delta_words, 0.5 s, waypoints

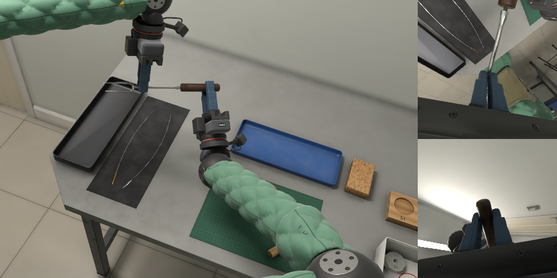R 63 767 781, -15 -49 86, -30 85 43, 18. L -91 729 736, -9 93 -35, 33 -30 -90, 4. Camera 1018, 7 78 63, 100 -9 0

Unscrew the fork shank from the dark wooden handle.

R left 1 tipaway 0 close 18 L down 4 away 2 tipnear 51 ccw 10 tipright 15 close 4
